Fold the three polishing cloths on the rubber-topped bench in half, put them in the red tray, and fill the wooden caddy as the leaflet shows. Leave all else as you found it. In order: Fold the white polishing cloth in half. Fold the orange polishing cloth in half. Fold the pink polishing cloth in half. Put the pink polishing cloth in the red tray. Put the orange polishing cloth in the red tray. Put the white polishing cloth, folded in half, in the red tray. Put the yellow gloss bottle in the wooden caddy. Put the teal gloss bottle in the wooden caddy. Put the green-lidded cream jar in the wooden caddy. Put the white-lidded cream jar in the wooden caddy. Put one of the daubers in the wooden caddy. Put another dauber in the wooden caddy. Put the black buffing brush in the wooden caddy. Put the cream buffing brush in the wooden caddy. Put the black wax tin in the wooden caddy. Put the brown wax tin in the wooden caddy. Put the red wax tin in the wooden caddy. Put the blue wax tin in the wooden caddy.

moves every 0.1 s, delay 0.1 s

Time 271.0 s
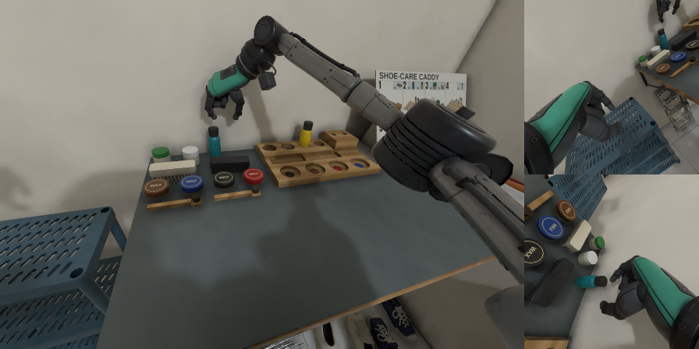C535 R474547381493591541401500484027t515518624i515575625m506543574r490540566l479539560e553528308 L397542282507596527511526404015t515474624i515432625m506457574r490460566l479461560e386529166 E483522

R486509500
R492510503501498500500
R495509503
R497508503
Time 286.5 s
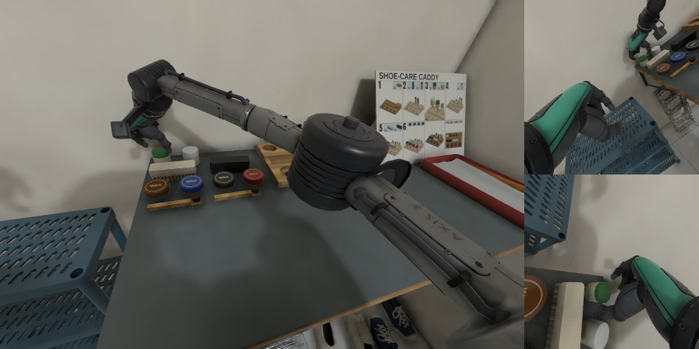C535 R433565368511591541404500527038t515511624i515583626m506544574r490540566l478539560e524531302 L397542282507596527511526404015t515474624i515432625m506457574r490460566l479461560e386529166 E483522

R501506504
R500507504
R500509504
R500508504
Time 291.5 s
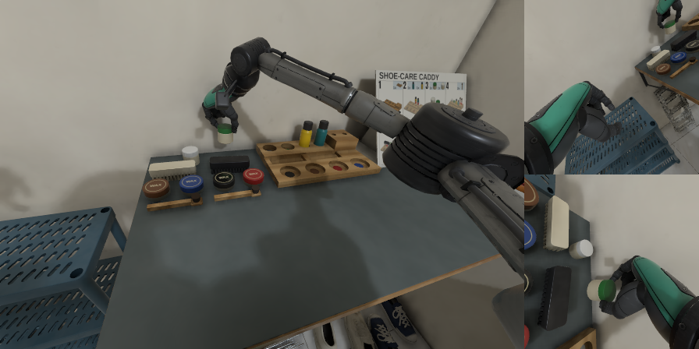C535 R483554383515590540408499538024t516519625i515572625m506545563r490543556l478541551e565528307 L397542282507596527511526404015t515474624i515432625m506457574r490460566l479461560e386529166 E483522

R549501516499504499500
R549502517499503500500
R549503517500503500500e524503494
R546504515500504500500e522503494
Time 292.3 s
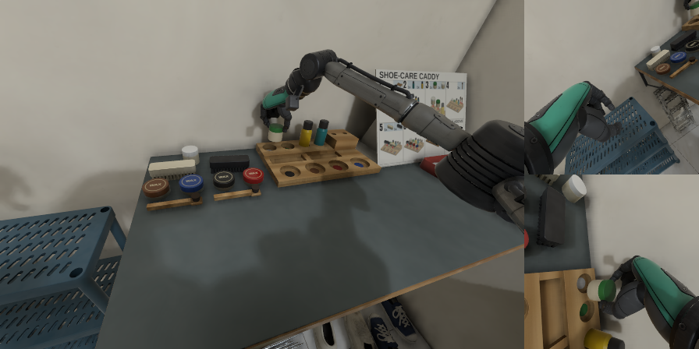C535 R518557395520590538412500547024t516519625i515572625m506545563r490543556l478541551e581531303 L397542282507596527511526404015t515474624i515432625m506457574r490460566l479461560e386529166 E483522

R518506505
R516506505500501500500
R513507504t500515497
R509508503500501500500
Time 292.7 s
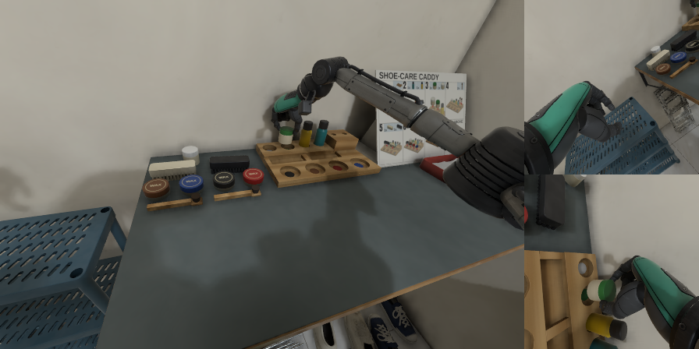C535 R525560397521591537413500548024t516519625i515572625m506545563r490543556l478541551e584533302 L397542282507596527511526404015t515474624i515432625m506457574r490460566l479461560e386529166 E483522

R505506501
R502504500
hold
hold
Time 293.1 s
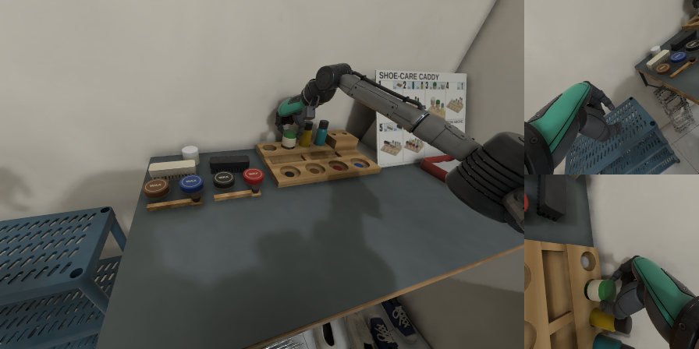C535 R527562398521591537413500549024t516519624i515572625m506545563r490543556l478541551e584534302 L397542282507596527511526404015t515474624i515432625m506457574r490460566l479461560e386529166 E483522

hold
R500500500
R499501501
R499502501
R499502501
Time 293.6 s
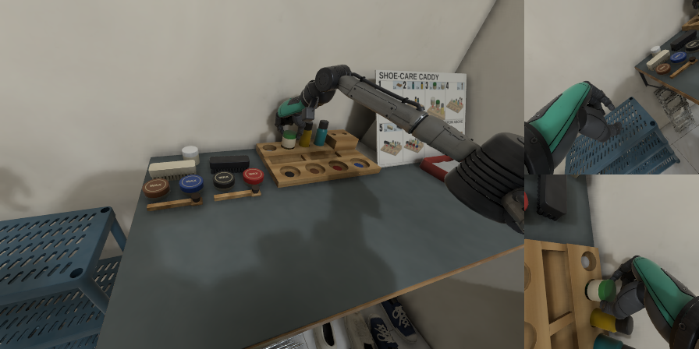C535 R527563398521591537413500549024t516519624i515572625m506545563r490543556l478541551e584534302 L397542282507596527511526404015t515474624i515432625m506457574r490460566l479461560e386529166 E483522

R500502500
hold
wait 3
R500501500
R500502500
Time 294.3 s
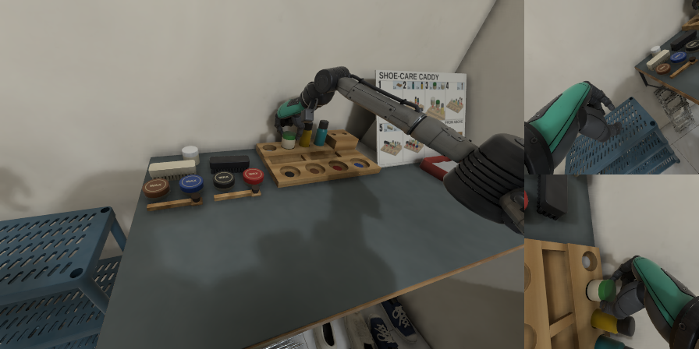C535 R527563398521591537413500549024t516519624i515572626m506545563r490543556l478541551e584535302 L397542282507596527511526404015t515474624i515432625m506457574r490460566l479461560e386529166 E483522

R500503499
R500503499
R500504500
R500504500
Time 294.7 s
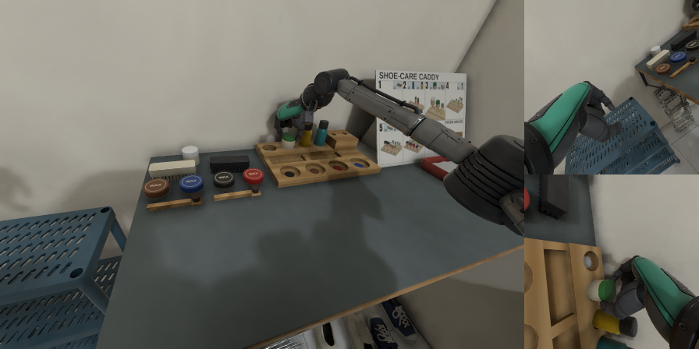C535 R527565398521591537413500549024t516519624i515572626m506545563r490543556l478541551e584535302 L397542282507596527511526404015t515474624i515432625m506457574r490460566l479461560e386529166 E483522

R500503500
R500503499
R500503500
R500503500
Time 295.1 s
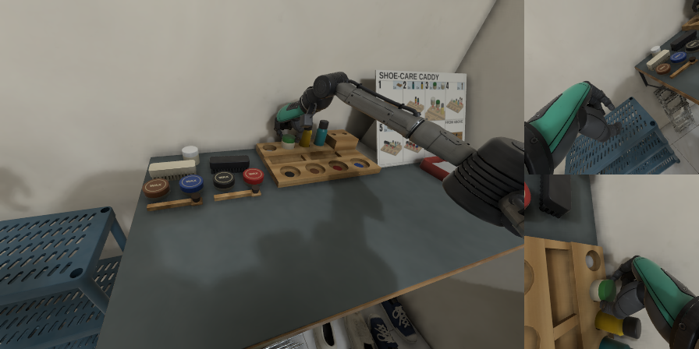C535 R527566398521591537413500549024t516519624i515572626m506545563r490543556l478541551e584536302 L397542282507596527511526404015t515474624i515432625m506457574r490460566l479461560e386529166 E483522

R500502500
hold
hold
hold
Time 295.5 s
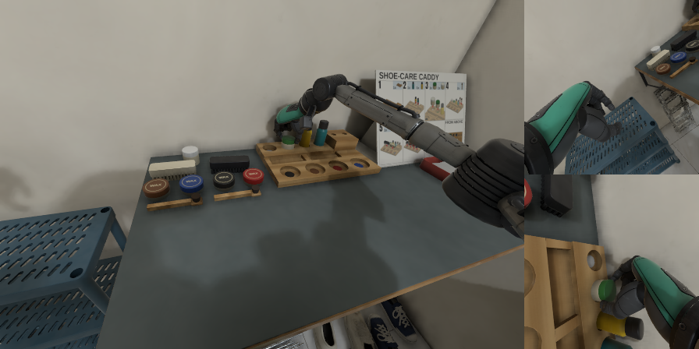C535 R527567398521591537413500549024t515519624i515572626m506545563r490543556l478541551e584536302 L397542282507596527511526404015t515474624i515432625m506457574r490460566l479461560e386529166 E483522

hold
R500501500
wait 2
Rt501508499i501493499
R500500500t501500500i500499500
Rt500499500i500501500
Rt500498500i500501500
Rt500498500i500502500
Rt500498500i500503500
Rt500493500i500509500m500499504r500499502l500499501
Rt500495500i500507500m500498507r500498506l500498505
Rm500499509r500499505l500499504
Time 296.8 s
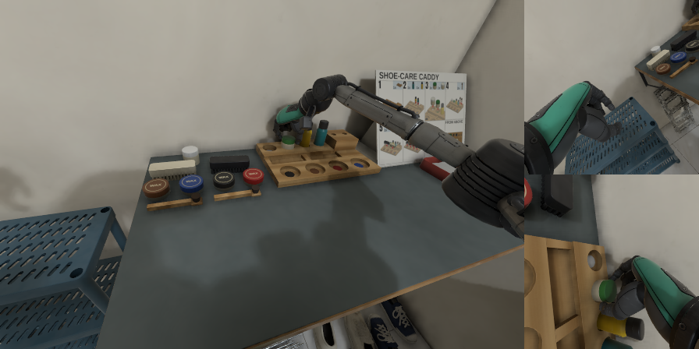C535 R527568398521591537413500549034t515513625i515580626m506544565r490542557l478541552e584536302 L397542282507596527511526404015t515474624i515432625m506457574r490460566l479461560e386529166 E483522

Rr500499503
Rm500501504r500500502l500500502
Rm500500502r500500502
Rm500500502r500500502
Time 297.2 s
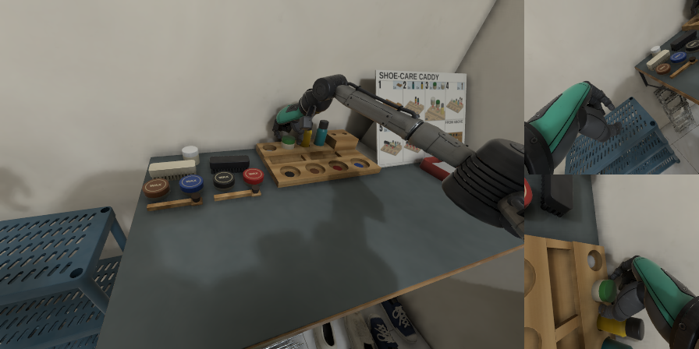C535 R527568398521591537413500549037t515511624i515582626m506543573r490541563l478540557e584536302 L397542282507596527511526404015t515474624i515432625m506457574r490460566l479461560e386529166 E483522

R500499499r500500502l501500502
Rr500500502
hold
R500499500r500499502l500500501
Rl500499501
hold
R500497500
R500492499
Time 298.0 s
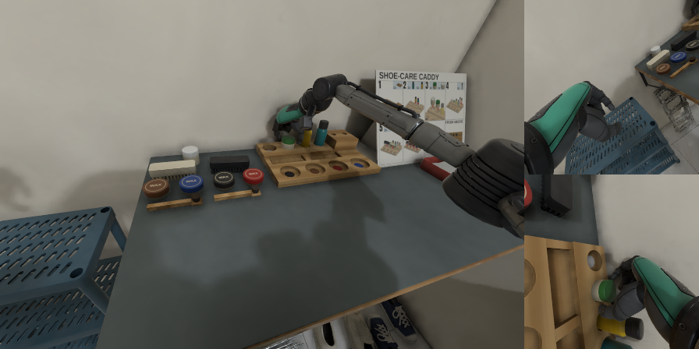C535 R527567398521591537413500549037t515511625i515582626m506543574r490540566l479539560e584536302 L397542282507596527511526404015t515474624i515432625m506457574r490460566l479461560e386529166 E483522

R500486497
R499481495
R496480494e501490498
R492482493500499500500
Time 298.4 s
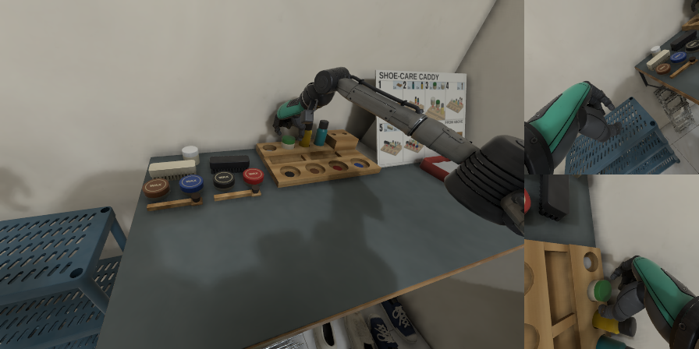C535 R526561397521591537413500549037t515511625i515582626m506543574r490540566l479539560e585534302 L397542282507596527511526404015t515474624i515432625m506457574r490460566l479461560e386529166 E483522

R482486489500497500500
R467489483500496500500
R455492480500495500500
R450495479500494500500
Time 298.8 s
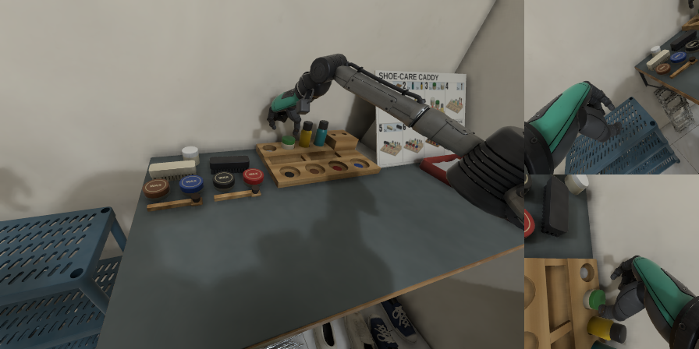C535 R517556392519591538411500546037t515511625i515582626m506543574r490540566l479539560e581532303 L397542282507596527511526404015t515474624i515432625m506457574r490460566l479461560e386529166 E483522

R448498479500494500500e479495507
R447501479500495500500e478494506
R444501479500495501500e473495507
R443504478500495501500e469498508
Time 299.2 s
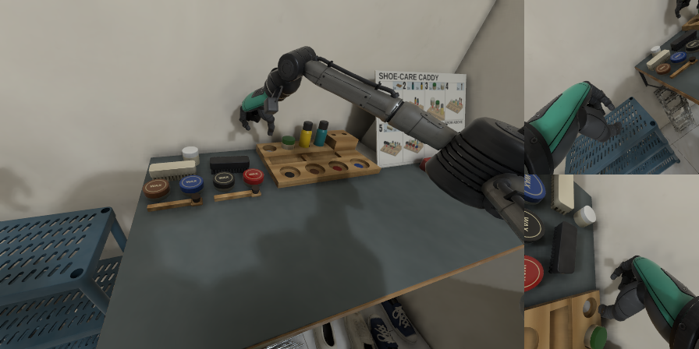C535 R496556384517590539408500539037t515511625i515582626m506543574r490540566l479539560e572530306 L397542282507596527511526404015t515474624i515432625m506457574r490460566l479461560e386529166 E483522

R444503479500495500500e469498505
R447504480500495500500e466499505
R451504482500494500500e468499503
R456505484500494501500
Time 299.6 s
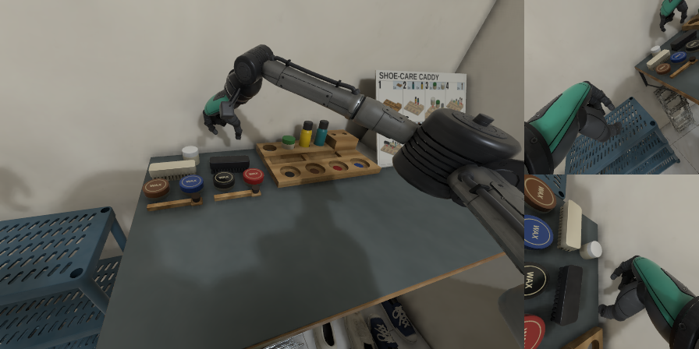C535 R474557376514591540405500532037t515511625i515582626m506543574r490540566l479539560e559529308 L397542282507596527511526404015t515474624i515432625m506457574r490460566l479461560e386529166 E483522

R463506488
R470507491500497501500
R475510495
R479513498501499500500
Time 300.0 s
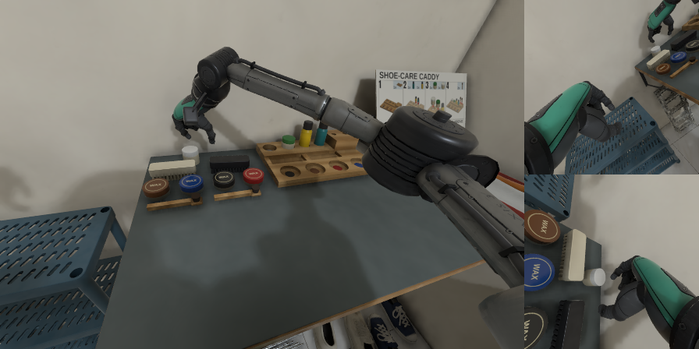C535 R459560371511591540404500527037t515511625i515582626m506543574r490540566l479539560e549530308 L397542282507596527511526404015t515474624i515432625m506457574r490460566l479461560e386529166 E483522

R483513501
R489511502
R494507501
R498503500
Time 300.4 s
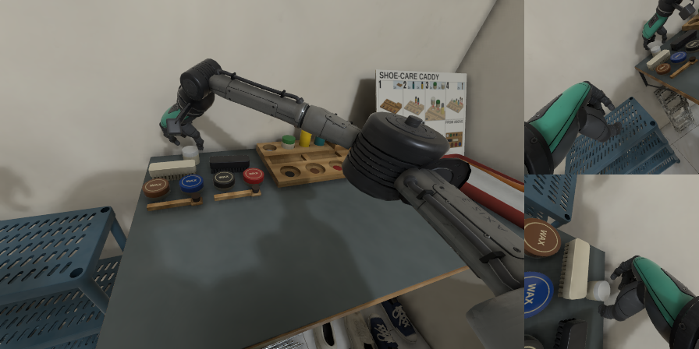C535 R453565372511591541404500527037t515511625i515582626m506543574r490540566l479539560e544532308 L397542282507596527511526404015t515474624i515432625m506457574r490460566l479461560e386529166 E483522

hold
R500499500
hold
R500500500
R500501501
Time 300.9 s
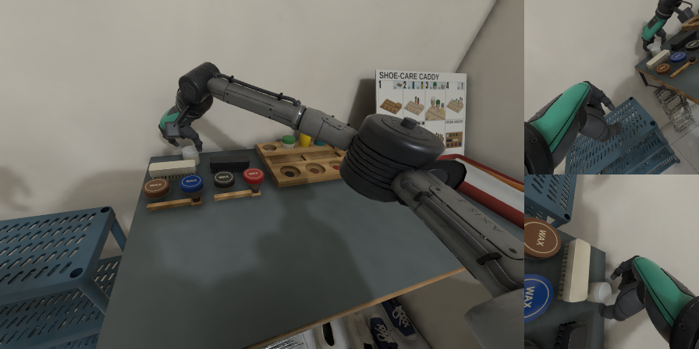C535 R453565372511590541404500527037t515511625i515582626m506543574r490540566l479539560e544532308 L397542282507596527511526404015t515474624i515432625m506457574r490460566l479461560e386529166 E483522

R500503502
R501506503
R501507503
R501508504
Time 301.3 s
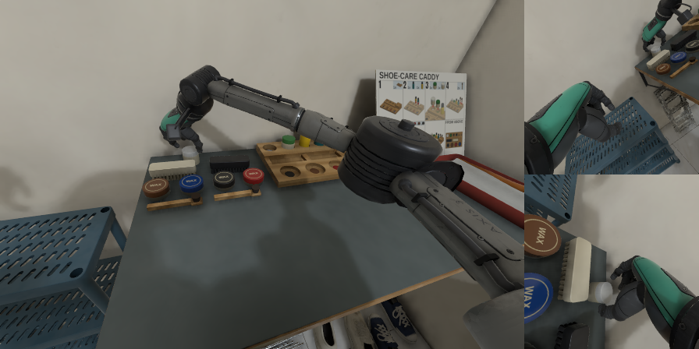C535 R453568373511591541404500527037t515511625i515582626m506543574r490540566l479539560e544534308 L397542282507596527511526404015t515474624i515432625m506457574r490460566l479461560e386529166 E483522

R501507504
R501506503
R500504502
R500503501
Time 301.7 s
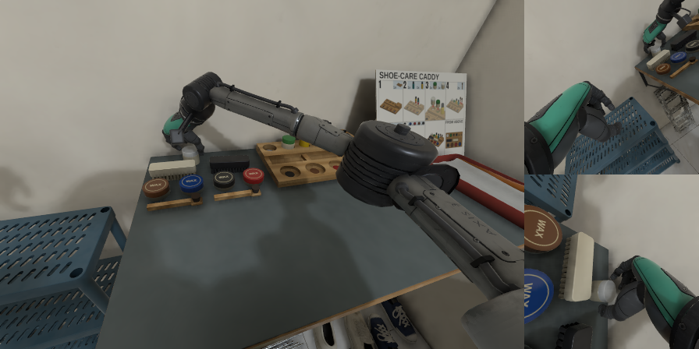C535 R453570374511591541404500527037t515511625i515582626m506543574r490540566l479539560e543535308 L397542282507596527511526404015t515474624i515432625m506457574r490460566l479461560e386529166 E483522

hold
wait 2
Rt500505500i500496500
hold
Ri500495500
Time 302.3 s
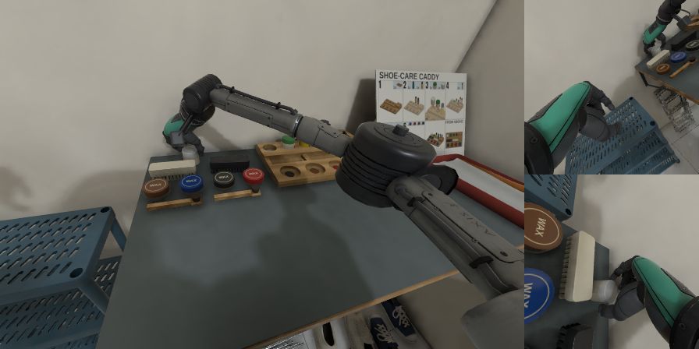C535 R453571374511591541404500527034t515513625i515580626m506543574r490540566l479539560e543535308 L397542282507596527511526404015t515474624i515432625m506457574r490460566l479461560e386529166 E483522

Rt500504500i500495500
Rt500504500i500494500
Rt500504500i500494500
R500499500t500499500i500494500
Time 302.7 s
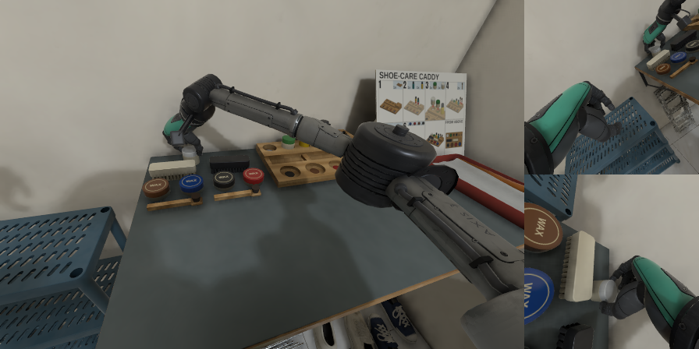C535 R453571374511591541404500527026t515518625i515574626m506543574r490540566l479539560e543535308 L397542282507596527511526404015t515474624i515432625m506457574r490460566l479461560e386529166 E483522

Rt500502499i500497499
Rt500508499i501492498m500500499r500501498l500500499
Rt501515497i502488497m500500497r500500497l501500497
Rt501516497i502486497
Rt501516497m500500497r500500497l501501497
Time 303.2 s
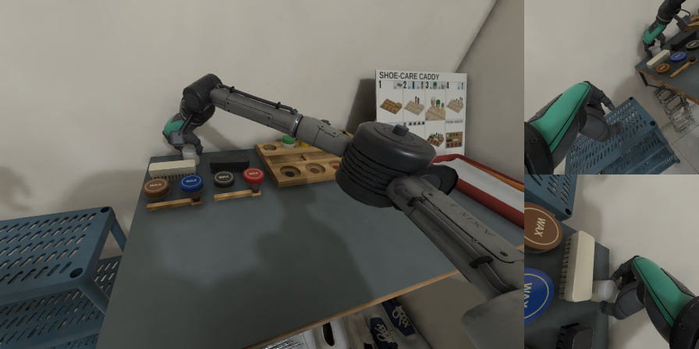C535 R453570374511591541404500527024t515519624i516572625m506543572r490540564l479539558e543535308 L397542282507596527511526404015t515474624i515432625m506457574r490460566l479461560e386529166 E483522

Ri501485497m500500497r500500497l501501497
Rm500500497
Rm500500497r500500497l500500498
hold
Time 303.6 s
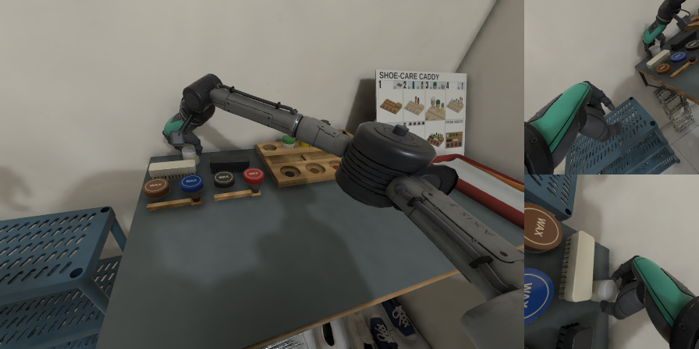C535 R453570374511591541404500527024t515519624i515572625m506543568r491540560l479540554e543535308 L397542282507596527511526404015t515474624i515432625m506457574r490460566l479461560e386529166 E483522

Rm500500497r500500497l500500498
hold
R501497500m500500497r499501498l500501498
R501494500
R500489500
R500485500m500501499r500501499l500501499e498490499
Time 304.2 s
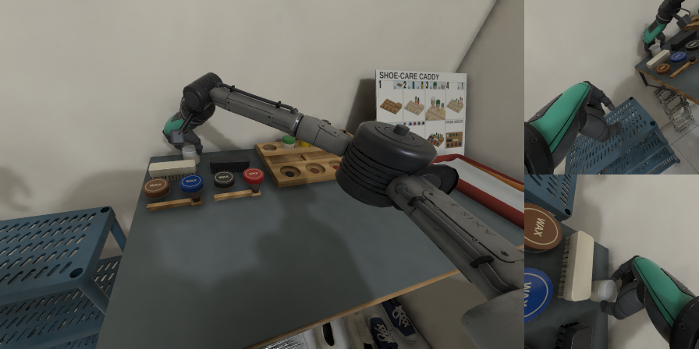C535 R453569375511591541404500527024t515519624i515572625m506543564r490541557l479541552e543534308 L397542282507596527511526404015t515474624i515432625m506457574r490460566l479461560e386529166 E483522

R502482500500501500500
R505480502
R511481504500502500500m500501499r500502499
R517481507500503500500
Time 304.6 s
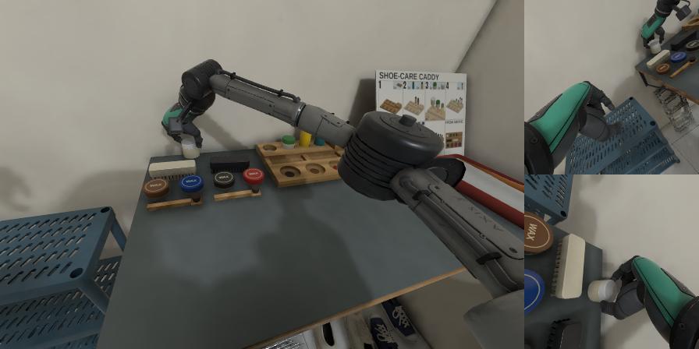C535 R454562375511591541404500527024t515519624i515572625m506544563r490541556l478541551e544530307 L397542282507596527511526404015t515474624i515432625m506457574r490460566l479461560e386529166 E483522

R524487509500504500500
R529494510500504500500
R536499512500505500500
R542499514499505500500e529499501
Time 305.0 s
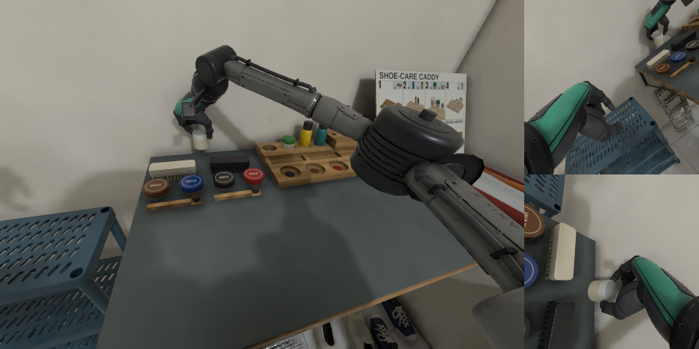C535 R463558378513590541405500532025t515519624i515572625m506545563r490543556l478541551e549529308 L397542282507596527511526404015t515474624i515432625m506457574r490460566l479461560e386529166 E483522

R547499515499505500500e533499499
R550498516500504500500e534500498
R550499516500504500500
R548499516500505500500
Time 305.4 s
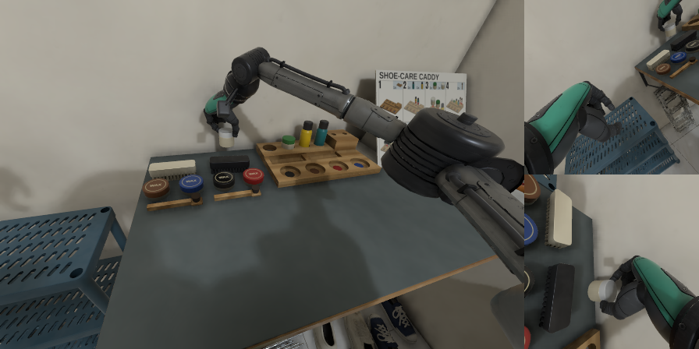C535 R483558385516591539408499538025t515519624i515572625m506545563r490543556l478541551e565530307 L397542282507596527511526404015t515474624i515432625m506457574r490460566l479461560e386529166 E483522

R543499514500505499500
R538499512500505499500
R531500509499504500500
R525501507499503500500
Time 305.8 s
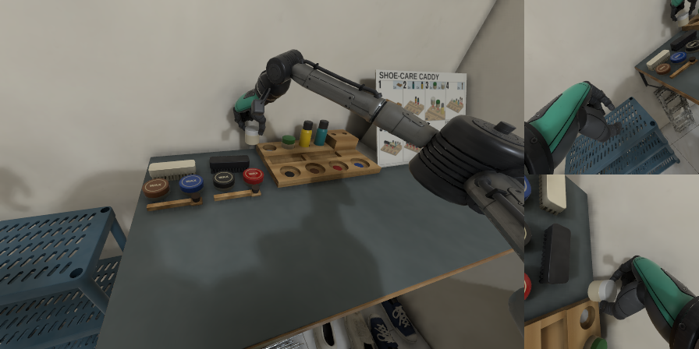C535 R500558390519590538411500545025t515519624i515572625m506545563r490543556l478541551e573531306 L397542282507596527511526404015t515474624i515432625m506457574r490460566l479461560e386529166 E483522

R520503506500503500500
R517504505
R514507504500502499500e508500497
R512508503
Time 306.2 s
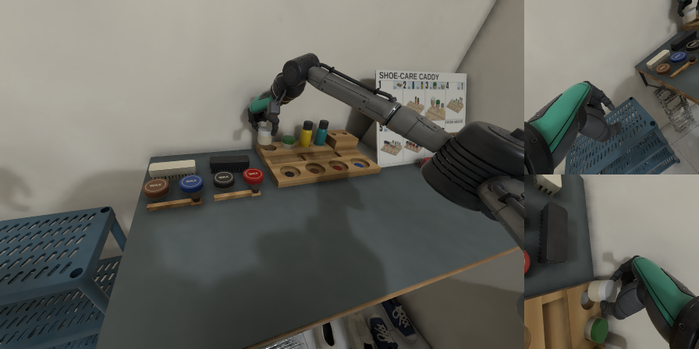C535 R508559392520591537412500548025t515519624i515572625m506545563r490543556l478541551e577532305 L397542282507596527511526404015t515474624i515432625m506457574r490460566l479461560e386529166 E483522

R508507502500501500500
R505505501
hold
hold
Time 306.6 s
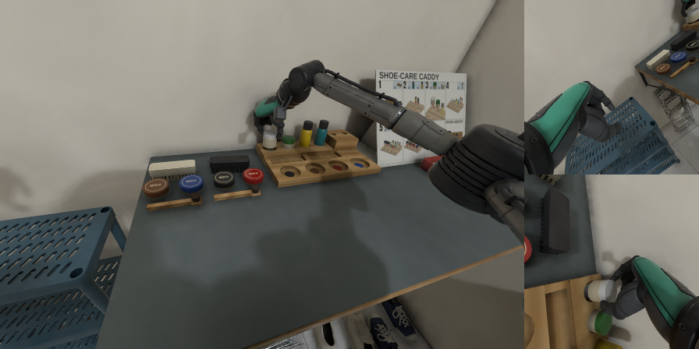C535 R511562393520591537413500549025t515519624i515572625m506545563r490543556l478541551e578533304 L397542282507596527511526404015t515474624i515432625m506457574r490460566l479461560e386529166 E483522

hold
R500501500
R500503500
R500503499
R500503499
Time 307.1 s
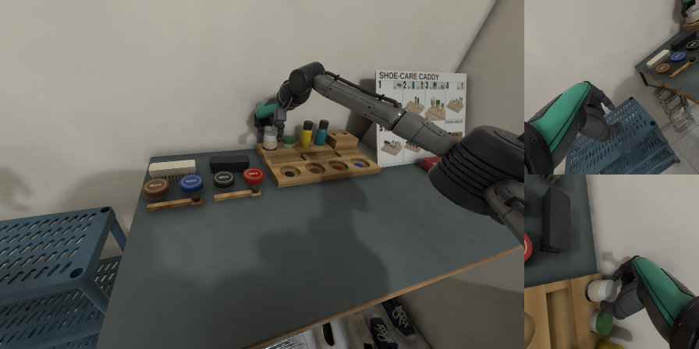C535 R511563393520591537413500549025t515519624i515572625m506545563r490543556l478541551e578533304 L397542282507596527511526404015t515474624i515432625m506457574r490460566l479461560e386529166 E483522

hold
hold
hold
R500500499
R500501499
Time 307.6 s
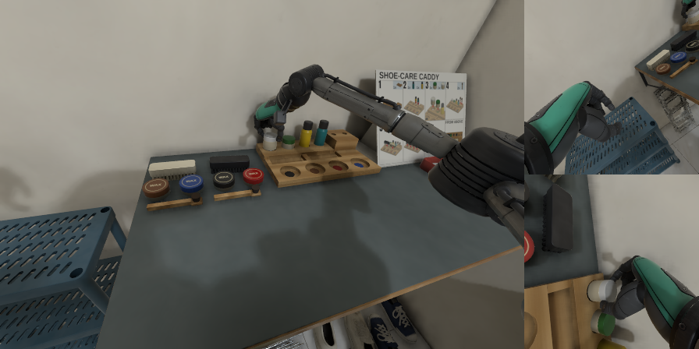C535 R511564393521591537413500549025t515519624i515572625m506545563r490543556l478541551e579534304 L397542282507596527511526404015t515474624i515432625m506457574r490460566l479461560e386529166 E483522

R500502500
R500503500
R500503500
R500503500
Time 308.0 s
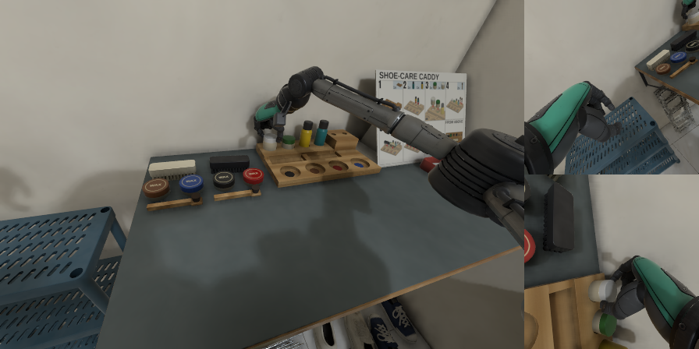C535 R511565393521591537413500549025t515519624i515572625m506545563r490543556l478541551e579534304 L397542282507596527511526404015t515474624i515432625m506457574r490460566l479461560e386529166 E483522

R500503500
R500504499
R500504499
R501504500
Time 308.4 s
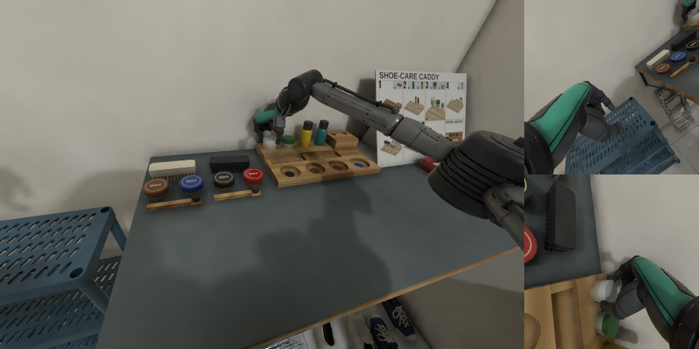C535 R511567393520591537413500549025t515519624i515572625m506545563r490543556l478541551e579535304 L397542282507596527511526404015t515474624i515432625m506457574r490460566l479461560e386529166 E483522

hold
R501502500
hold
hold
R500500499t500511499i502489498
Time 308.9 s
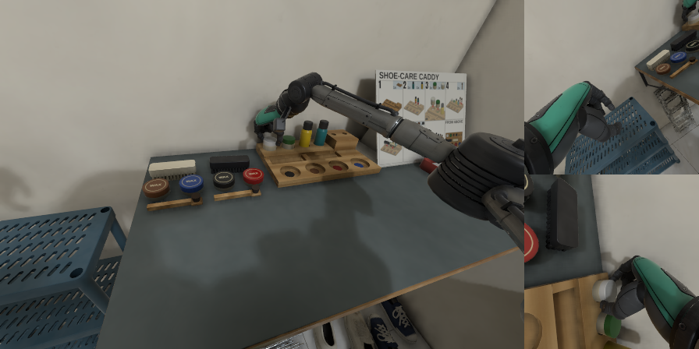C535 R511568393520591537413500549025t515519624i515572625m506545563r490543556l478541551e579535304 L397542282507596527511526404015t515474624i515432625m506457574r490460566l479461560e386529166 E483522

Rt500504500i501496500
R500499500t500499500i500501500
Ri500501500
Rt501498500i500502500
Rt500498500i500502500
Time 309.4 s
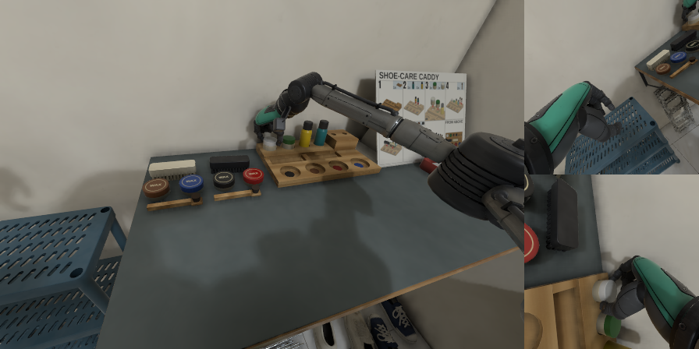C535 R511567393521591537413500549028t515517624i515574626m506545563r490543556l478541551e579535304 L397542282507596527511526404015t515474624i515432625m506457574r490460566l479461560e386529166 E483522

Rt500494500i500507500m500499502r500499501l500499501
Rt500493500i500508500m500499505r500499502l501497503
Rt500496500m500500506r500498506l500499504
Rm500500506r500499504l500499503
Rm500500506r500497504l500501504
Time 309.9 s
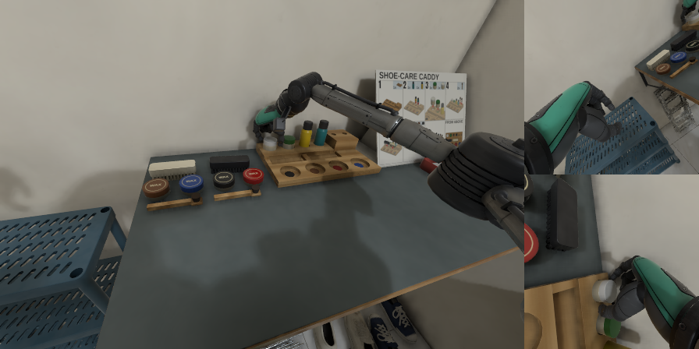C535 R511567393521591537413500549038t515511624i515582626m506544568r490541560l478540554e579535304 L397542282507596527511526404015t515474624i515432625m506457574r490460566l479461560e386529166 E483522

R499495498m500499505r500498503l501499504
R497487494r500499503
R495479491r500500502l501499502
R495476490m500500501r500500502l500500502
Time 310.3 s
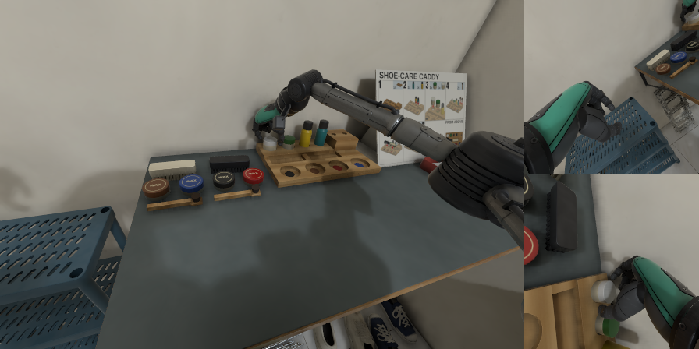C535 R510564392520591537413500549037t515511624i515582626m506544573r490539564l479539558e579534304 L397542282507596527511526404015t515474624i515432625m506457574r490460566l479461560e386529166 E483522

R496481493r500501502
R498490496
hold
hold
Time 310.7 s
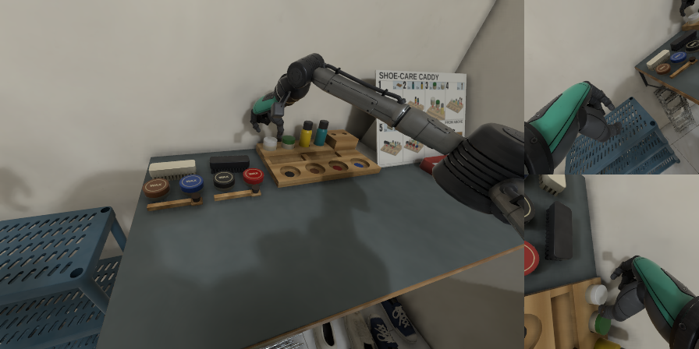C535 R509558389521591537413500549037t515511624i515582626m506544574r490540566l479539560e579532304 L397542282507596527511526404015t515474624i515432625m506457574r490460566l479461560e386529166 E483522

hold
R496496497498503502500t500503500i500498500
R490492492496505503500t500508500i500492500
R484488486494508505500t500512500i500489500e493490501
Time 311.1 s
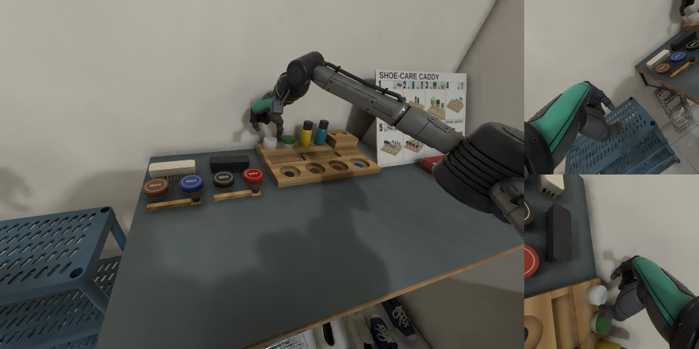C535 R507557388520592534414499552033t515514624i515580626m506544574r490540566l479539560e578531304 L397542282507596527511526404015t515474624i515432625m506457574r490460566l479461560e386529166 E483522

R479487481492510507500t500511500i500488500
R477487479491512508500t500510500i500494500
R477489477490512508500t500503500i500493500
R477491476490511508500t500503500
